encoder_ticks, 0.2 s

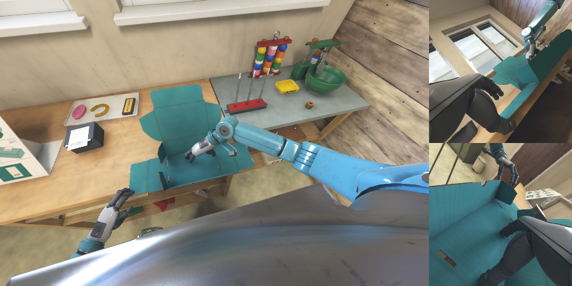R joints 35 25 -55 89 63 -59 -50, 411 -43 15, 11 1 -99, 2 100 2, 96, tips 16 -9 123, 21 99 126, 4 106 125. L joints -37 13 14 104 129 -42 -120, 292 258 37, 66 -34 -67, -58 34 -74, 58, tips 15 -10 124, 21 -82 125, 4 -83 125. Torso joints 415. Base. Head -15 57. Camera 102 -18 608, 52 -14 -84, -27 -96 0
2445,2327,1419,3061,2763,1382,1479,96,16,-9,123,21,99,126,4,106,125,1625,2197,2208,3233,3518,1572,681,58,15,-10,124,21,-82,125,4,-83,125,415,0,0,2048,1872,2699

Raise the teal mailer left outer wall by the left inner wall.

2442,2324,1412,3048,2750,1382,1480,82,19,-8,122,21,91,127,4,106,125,1655,2079,2235,3169,3574,1535,565,55,15,-14,124,21,-79,125,4,-83,125,414,0,0,2048,1872,2699
